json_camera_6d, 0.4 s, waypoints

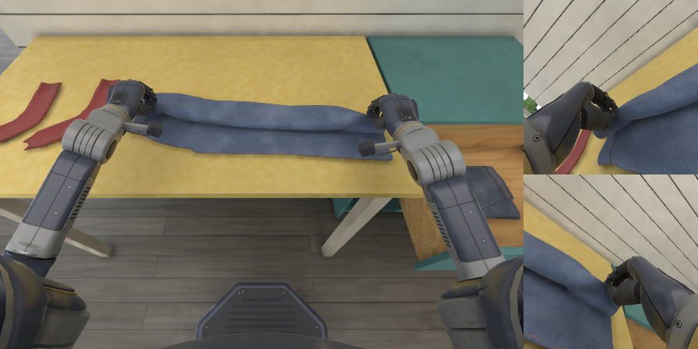R 286 -147 614, 1 -7 100, 1 -100 -7, 0, tips 17 49 121, 22 60 126, 4 53 124, -12 49 122, -28 52 109. L -298 -187 641, 0 -7 100, 0 100 7, 0, tips 18 -48 121, 23 -59 127, 5 -53 125, -12 -49 121, -27 -51 109. Base. Head 0 58. Camera 1314, 0 -53 -85
{"right": {"position": [0.286, -0.147, 0.614], "rotation": [-1.000, -0.006, 0.006, 0.005, -0.997, -0.073], "gripper": 0.000, "thumb": [0.017, 0.049, 0.121], "index": [0.022, 0.060, 0.126], "middle": [0.004, 0.053, 0.124], "ring": [-0.012, 0.049, 0.122], "little": [-0.028, 0.052, 0.109]}, "left": {"position": [-0.298, -0.187, 0.641], "rotation": [1.000, 0.004, -0.005, -0.004, 0.998, 0.070], "gripper": 0.000, "thumb": [0.018, -0.048, 0.121], "index": [0.023, -0.059, 0.127], "middle": [0.005, -0.053, 0.125], "ring": [-0.012, -0.049, 0.121], "little": [-0.027, -0.051, 0.109]}, "base": [0.000, 0.000, 0.000], "head": [0.000, 1.012]}

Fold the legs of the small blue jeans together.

{"right": {"position": [0.287, -0.115, 0.622], "rotation": [-1.000, -0.003, -0.006, 0.003, -0.998, -0.066], "gripper": 0.000, "thumb": [0.021, 0.079, 0.101], "index": [0.020, 0.032, 0.114], "middle": [0.005, 0.043, 0.119], "ring": [-0.012, 0.049, 0.122], "little": [-0.027, 0.052, 0.109]}, "left": {"position": [-0.299, -0.164, 0.651], "rotation": [1.000, 0.002, -0.008, -0.002, 0.998, 0.061], "gripper": 0.000, "thumb": [0.021, -0.079, 0.102], "index": [0.019, -0.032, 0.113], "middle": [0.005, -0.043, 0.119], "ring": [-0.012, -0.049, 0.121], "little": [-0.027, -0.051, 0.109]}, "base": [0.000, 0.000, 0.000], "head": [-0.002, 1.011]}
